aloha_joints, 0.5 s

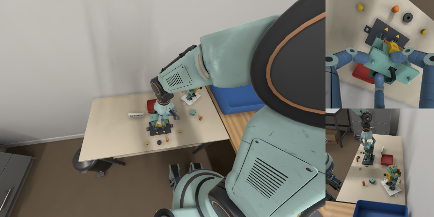R joints -29 11 122 -8 40 -60, 329 180 163, 1 -2 -100, -9 100 -2, 42, tips 0 -29 133, 26 13 133, -26 14 133. Torso joints 251. Base. Camera 42 206 705, 53 -3 -85, -6 -100 0
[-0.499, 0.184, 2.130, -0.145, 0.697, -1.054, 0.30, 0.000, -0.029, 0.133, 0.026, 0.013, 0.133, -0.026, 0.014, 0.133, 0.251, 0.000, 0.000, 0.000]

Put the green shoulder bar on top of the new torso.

[-0.499, 0.186, 2.131, -0.145, 0.694, -1.053, 0.41, 0.000, -0.037, 0.139, 0.033, 0.018, 0.138, -0.033, 0.018, 0.139, 0.251, 0.000, 0.000, 0.000]
